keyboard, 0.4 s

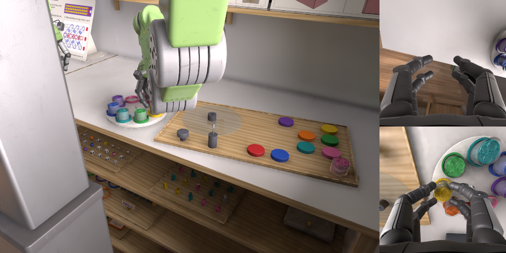R -111 423 849, 0 100 0, -91 0 41, 24, tips 20 -19 146, 18 20 146, -18 21 146, -18 -20 147. L -463 343 950, 0 100 0, 96 0 -29, 40, tips 18 28 147, 18 -28 147, -18 -28 146, -18 28 147. Base. Camera 1277, 0 52 86, 100 -1 0

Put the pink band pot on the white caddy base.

R> d41 r37 s23 e6 z23 thumb -1 -8 0 index 0 7 0 middle 0 7 0 ring 0 -7 0
